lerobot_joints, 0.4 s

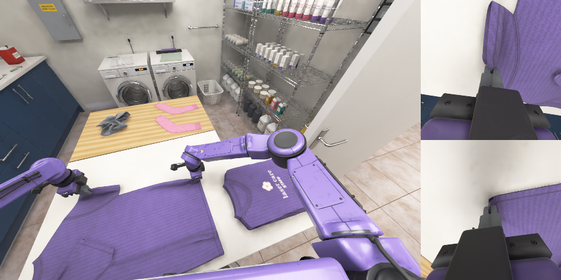R joints 92 5 62 80 75 72 -49, 486 36 863, 5 1 -100, -97 -22 -5, 3. L joints 112 83 45 89 -66 -77 -50, 448 536 889, 3 1 -100, -97 -23 -3, 4. Torso joints 810. Base. Camera 130 -7 1526, 68 -6 -73, -9 -100 0
{"right_j1.pos": 92.0, "right_j2.pos": 4.7, "right_j3.pos": 61.7, "right_j4.pos": 80.2, "right_j5.pos": 74.6, "right_j6.pos": 72.1, "right_j7.pos": -48.5, "right_grip.pos": 4, "left_j1.pos": 112.0, "left_j2.pos": 82.7, "left_j3.pos": 45.0, "left_j4.pos": 89.3, "left_j5.pos": -65.9, "left_j6.pos": -76.8, "left_j7.pos": -50.1, "left_grip.pos": 5, "t1.pos": 809.9, "forward.pos": 0.0, "left.pos": 0.0, "turn_left.pos": 0.0}

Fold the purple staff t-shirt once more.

{"right_j1.pos": 95.9, "right_j2.pos": 8.4, "right_j3.pos": 60.4, "right_j4.pos": 92.8, "right_j5.pos": 66.1, "right_j6.pos": 68.1, "right_j7.pos": -34.9, "right_grip.pos": 0, "left_j1.pos": 117.5, "left_j2.pos": 101.3, "left_j3.pos": 49.7, "left_j4.pos": 106.5, "left_j5.pos": -75.7, "left_j6.pos": -87.2, "left_j7.pos": -43.0, "left_grip.pos": 6, "t1.pos": 809.8, "forward.pos": 0.0, "left.pos": 0.0, "turn_left.pos": 0.0}
